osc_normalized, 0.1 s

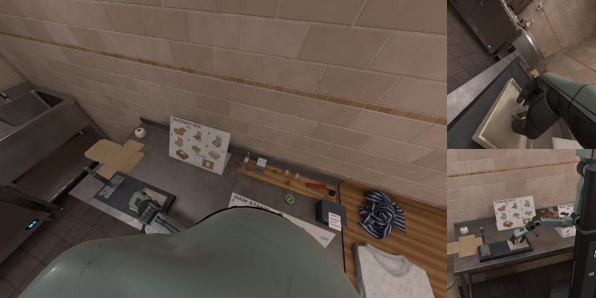R 165 527 65, 31 17 -93, -6 99 15, 38, tips 18 27 148, 30 85 150, 7 82 150, -13 49 73. Base. Head 24 53. Camera 98 30 913, 55 24 -80, 41 -91 0

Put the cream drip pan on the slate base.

[0.000, 0.000, 0.000, 0.000, 0.000, 0.000, -0.11, 0.007, -0.038, -0.001, 0.000, 0.022, -0.001, 0.004, 0.022, 0.002, 0.000, -0.001, 0.007, 0.000, 0.000, 0.000, 0.000, 0.000]
